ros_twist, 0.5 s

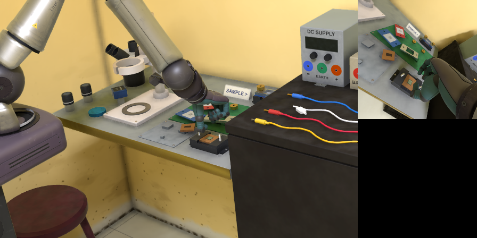R 500 -228 53, 5 0 -100, 100 7 5, 14, tips 17 26 106, 17 66 108, 6 44 74, -10 40 66, -21 39 59. Camera -593 -1151 742, 66 63 -41, 64 -76 -13

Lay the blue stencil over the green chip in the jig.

twist: {linear: {x: 0.000, y: 0.000, z: 0.002}, angular: {x: 0.00, y: 0.00, z: 0.00}}
gripper: {position: 0.013}
thumb: {thumb_x: 0.000, thumb_y: 0.002, thumb_z: 0.000}
index: {index_x: 0.000, index_y: 0.000, index_z: 0.000}
middle: {middle_x: 0.001, middle_y: -0.001, middle_z: -0.002}
ring: {ring_x: 0.000, ring_y: 0.000, ring_z: -0.003}
little: {little_x: 0.000, little_y: 0.000, little_z: 0.000}
